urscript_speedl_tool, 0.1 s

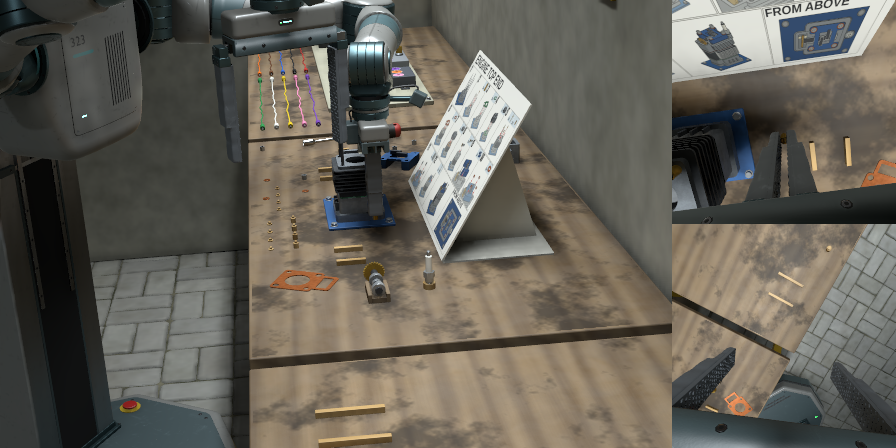R -81 386 1290, 0 100 1, -91 0 -40, 128. L 31 670 1811, 0 100 0, 8 0 -100, 9. Base. Camera 734, -2 36 93, 100 6 0

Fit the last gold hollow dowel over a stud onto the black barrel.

speedl(in_tool([0.000, 0.000, 0.000, 0.00, 0.00, 0.00]), a=5) # right
rq_move(0) # right
speedl(in_tool([0.001, -0.003, -0.263, 0.00, 0.00, 0.00]), a=5) # left
rq_move(255) # left
set_base([0.000, 0.000, 0.00])
